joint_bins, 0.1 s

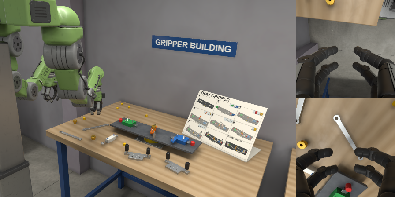R joints -33 28 18 59 131 134 129, 521 94 956, -1 0 -100, 81 58 -1, 37, tips 19 -30 131, 18 23 131, -18 23 131, -18 -22 131. L joints 30 -12 59 71 106 164 81, 428 398 1009, 0 0 -100, -100 -9 0, 30, tips 19 23 146, 18 -23 146, -18 -23 146, -18 23 147. Torso joints 817. Base. Camera -476 -915 1534, 80 51 -32, 55 -84 4

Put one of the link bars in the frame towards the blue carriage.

126 130 124 125 133 121 121 56 128 130 128 128 128 128 128 128 128 128 128 128 128 128 128 128 128 128 128 59 128 128 128 128 128 128 128 128 128 128 128 128 128 128 128 128
